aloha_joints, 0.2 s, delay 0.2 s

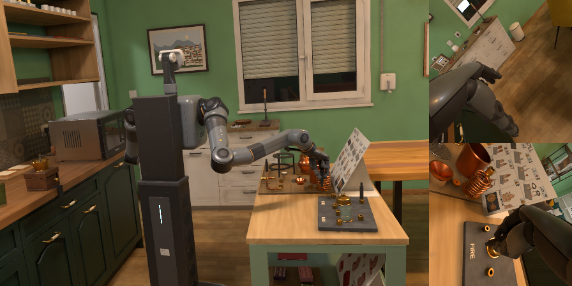R joints -49 19 56 121 49 -63 -17, 112 -681 926, -12 -19 -97, 86 -51 0, 8, tips 16 35 123, 25 60 125, 6 59 125, -13 42 56. L joints 15 23 13 126 28 -104 3, 520 346 1056, 1 0 -100, -100 9 -1, 96, tips 17 13 122, 29 -106 123, 6 -107 125, -18 -107 121. Torso joints 699. Base. Camera -1669 -895 1464, 91 37 -20, 36 -93 -8
[0.260, 0.407, 0.231, 2.191, 0.495, -1.821, 0.060, 1.00, 0.017, 0.013, 0.122, 0.029, -0.106, 0.123, 0.006, -0.107, 0.125, -0.018, -0.107, 0.121, -0.850, 0.328, 0.986, 2.112, 0.855, -1.099, -0.288, 0.08, 0.016, 0.035, 0.123, 0.025, 0.060, 0.125, 0.006, 0.059, 0.125, -0.013, 0.042, 0.056, 0.699, 0.000, 0.000, 0.000]

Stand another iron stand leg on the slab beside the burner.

[0.260, 0.407, 0.231, 2.190, 0.495, -1.820, 0.060, 1.00, 0.017, 0.013, 0.122, 0.029, -0.106, 0.124, 0.006, -0.107, 0.125, -0.018, -0.107, 0.121, -0.796, 0.356, 1.050, 1.924, 0.714, -1.087, -0.119, 0.00, 0.017, 0.045, 0.120, 0.024, 0.053, 0.123, 0.006, 0.054, 0.123, -0.013, 0.042, 0.056, 0.699, 0.000, 0.000, 0.000]
